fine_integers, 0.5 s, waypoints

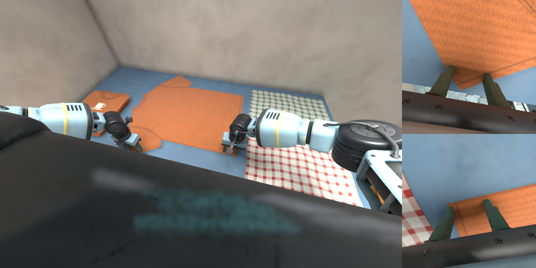R 448 -49 815, 0 1 -100, 2 100 1, 54. L 340 435 815, 1 0 -100, -2 -100 0, 54. Base. Head 14 54. Camera 93 18 1425, 56 14 -81, 25 -97 0
44786,-4863,81501,-270,-31374,-160,5398,33998,43487,81464,-31406,236,-89,5406,0,0,0,2501,9507

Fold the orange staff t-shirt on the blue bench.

44756,-4776,81170,-272,-31365,-270,4700,34015,43479,81139,-31396,231,-87,4703,0,-15,0,2495,9481
